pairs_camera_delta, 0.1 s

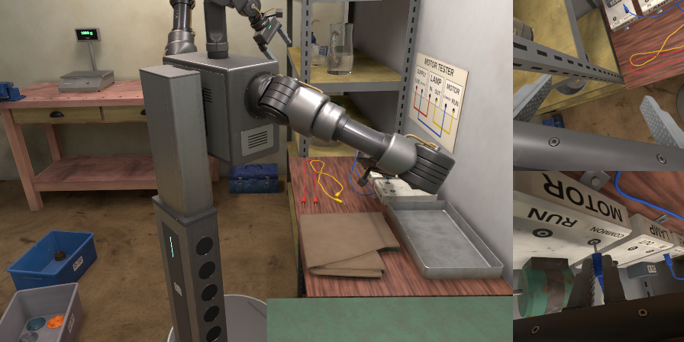R 463 13 1377, 52 34 78, -75 -25 61, 11. L 95 -455 1480, 59 60 53, -43 80 -43, 110. Base. Camera 672, -3 -91 -41

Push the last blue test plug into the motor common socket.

R: position x=+1 y=+5 z=+2 grip=-11 | L: position x=+0 y=+0 z=+0 | base forward=+0 left=+0 turn_left=+0.0
